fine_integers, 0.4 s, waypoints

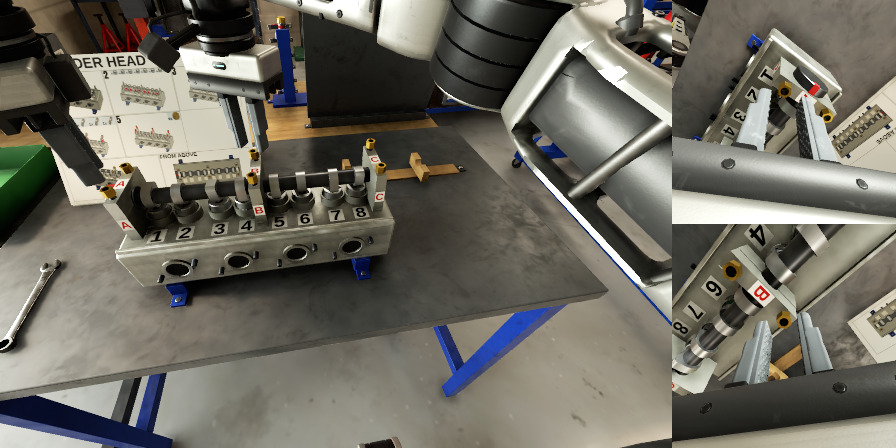R 512 52 221, -1 0 -100, 50 87 -1, 26. L 448 237 237, 0 0 -100, 92 40 0, 25. Base. Head -9 46. Camera 119 -13 433, 68 -11 -72, -16 -99 0
51240,5153,22120,-8021,-30275,63,2551,44783,23717,23732,17195,26249,27,2549,0,0,0,-1608,8041

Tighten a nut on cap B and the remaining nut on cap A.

51229,5189,22116,-8048,-30271,61,2551,44804,23762,22086,14376,27900,47,2549,-6,2,1,-1607,8038
